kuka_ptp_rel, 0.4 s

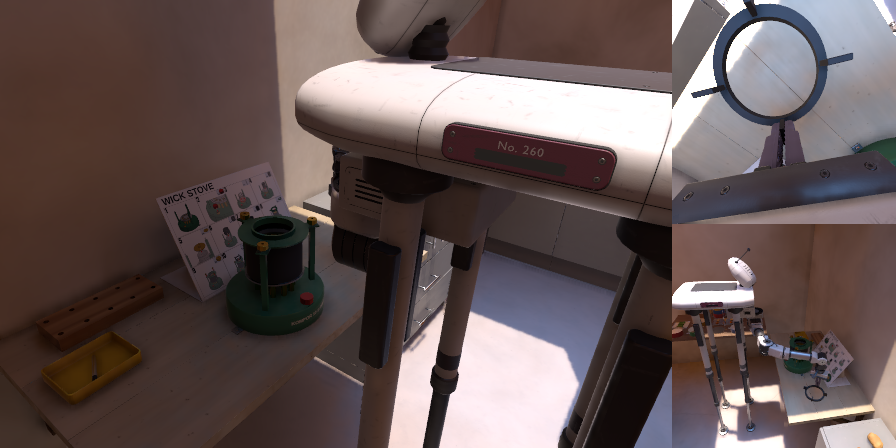R joints 87 91 -96 72 -87 84 108, 630 -490 122, 1 0 -100, -83 56 -1, 5. Torso joints 690. Base. Camera -98 585 725, 52 -74 -44, -81 -59 3

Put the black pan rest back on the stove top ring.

PTP_REL {A1 1.05, A2 3.61, A3 4.56, A4 4.38, A5 2.01, A6 5.01, A7 -40.96}
GRIP(0.0)
SET_torso({t1 -2.2})
